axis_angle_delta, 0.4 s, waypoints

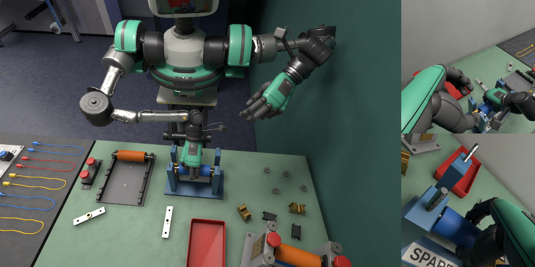R 376 63 117, 0 -5 -100, 100 -3 1, 40, tips 15 19 124, 24 74 125, 7 74 126, -10 42 56, -22 42 51. L 332 217 424, -17 -54 -82, -95 30 -1, 39, tips 14 -20 124, 24 -74 125, 6 -74 125, -10 -41 66, -22 -39 59. Base. Camera 775 98 849, -62 -3 -78, -6 100 1

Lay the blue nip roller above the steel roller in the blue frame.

right position: -0.1 0.0 2.1; gripper: 4.5; thumb: 0.0 -0.3 0.0; index: 0.0 0.3 0.0; middle: 0.0 0.3 0.0; ring: 0.0 -0.1 0.0; little: 0.0 0.0 0.0
left position: 3.0 0.8 -1.9; rotation: 0.58 -0.24 -0.78 9.7; gripper: 4.3; thumb: 0.0 0.2 0.0; index: 0.0 -0.2 0.0; middle: 0.0 -0.2 0.0; ring: 0.0 0.0 0.0; little: 0.0 0.0 0.0
base: 0.0 0.0 0.0
